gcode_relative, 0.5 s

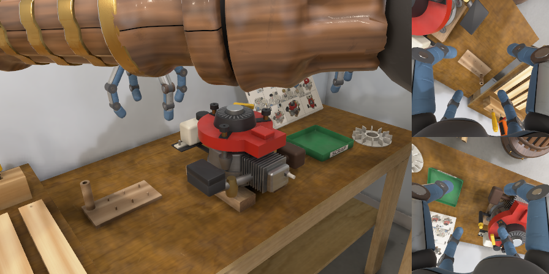R 611 -323 1067, 0 0 -100, 39 92 0, 140, tips 0 -83 179, 76 0 179, 0 76 179, -76 0 179. L 725 157 1081, 0 0 -100, -100 -1 0, 139, tips 0 83 179, 75 0 179, 0 -76 179, -75 0 179. Base. Camera 6 481 1373, 74 -49 -45, -57 -82 -4

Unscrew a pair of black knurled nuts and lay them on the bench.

T1 G91 G1 X25.5 Y24.8 Z-3.8 A-0.2 B0.0 C-16.8 S101.8
T1 M100 (thumb) 0.0 15.8 0.0
T1 M100 (index) -17.8 0.0 0.0
T1 M100 (middle) 0.0 -17.8 0.0
T1 M100 (ring) 17.8 0.0 0.0
T2 G91 G1 X-8.4 Y-40.2 Z-5.5 A-0.5 B-0.2 C-48.4 S100.0
T2 M100 (thumb) 0.0 -16.9 0.0
T2 M100 (index) -18.5 0.0 0.0
T2 M100 (middle) 0.0 18.5 0.0
T2 M100 (ring) 17.8 0.0 0.0
